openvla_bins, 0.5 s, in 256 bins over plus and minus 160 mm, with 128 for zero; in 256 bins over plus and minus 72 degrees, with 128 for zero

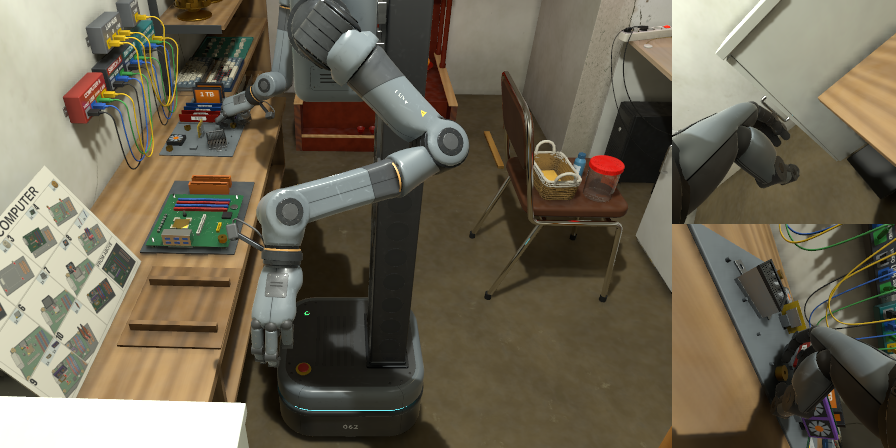R -344 -332 1883, -22 42 88, -96 4 -26, 18, tips 17 23 108, 26 70 109, 6 44 75, -13 40 66. L -106 197 934, 1 80 60, 9 -60 80, 40, tips 16 -18 124, 26 -75 124, 6 -75 124, -13 -40 67. Base. Camera 872, 0 -80 -60

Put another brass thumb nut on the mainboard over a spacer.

128 128 129 128 128 128 26 129 132 128 129 124 128 128 128 128 128 128 128 128 128 128 128 128 128 106 128 128 128 128 128 128 128 128 128 128 128 128 128 128 128
